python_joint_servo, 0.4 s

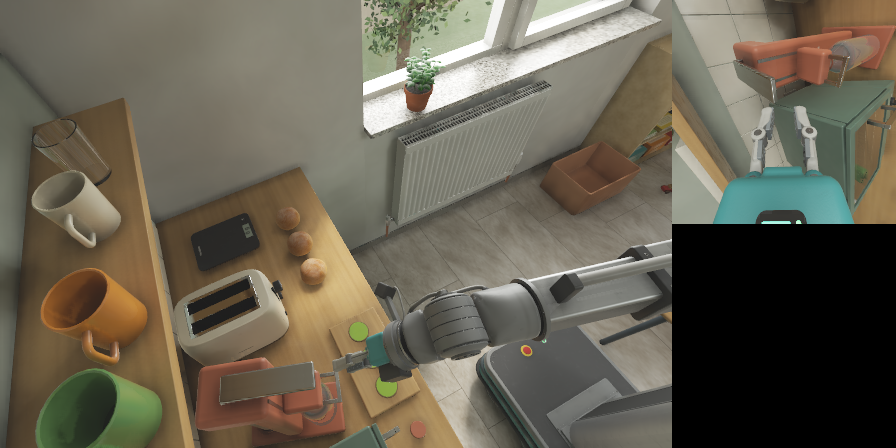R joints -76 105 132 -4 -39 -84, 270 842 1334, 23 74 -63, -19 -60 -78, 22. Torso joints 956. Camera 140 868 1921, 54 -18 -82, -43 -90 -8
arm.servo_j([-1.325, 0.105, 0.132, -0.074, -0.678, -1.473])
arm.gripper.move(0.022)
torso.move(0.956)

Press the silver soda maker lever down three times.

arm.servo_j([-1.325, 0.106, 0.133, -0.069, -0.686, -1.475])
torso.move(0.963)
